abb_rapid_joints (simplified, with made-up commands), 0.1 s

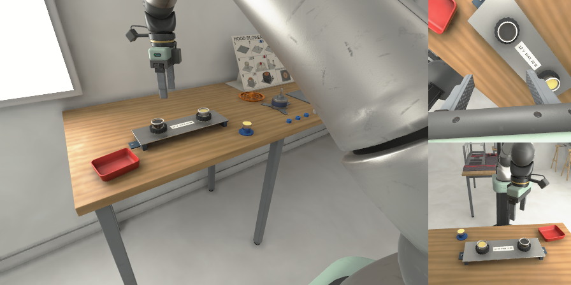R joints -6 48 -18 61 14 73 118, 696 -29 187, -1 0 -100, 79 -61 -1, 76. Torso joints 506. Base. Camera 86 203 401, 71 -47 -53, -54 -84 2
MoveAbsJ [-6.4,48.3,-17.8,60.9,13.7,73.1,117.8], v10, fine, tool0;
g_MoveTo 76.0;
Set_torso [506.3];
Set_base [0.0,0.0,0.0];

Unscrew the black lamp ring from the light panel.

MoveAbsJ [-7.7,55.8,-19.8,51.9,16.8,74.5,132.5], v400, fine, tool0;
Set_base [0.0,0.1,0.0];
